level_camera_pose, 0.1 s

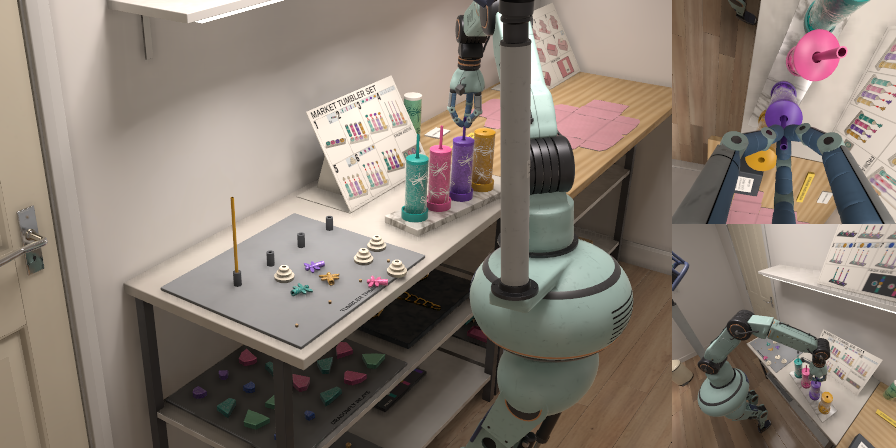R 343 814 2277, -1 100 -1, -64 0 77, 2, tips 0 -9 146, 7 4 146, -9 5 146. Base. Camera 1057, 0 44 90, 100 0 0
R586703819499600499436500577002t500500500i500500500m500500500 B500500500

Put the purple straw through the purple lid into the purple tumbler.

R586703819499600499436500577000t500501500i499500500m501500500
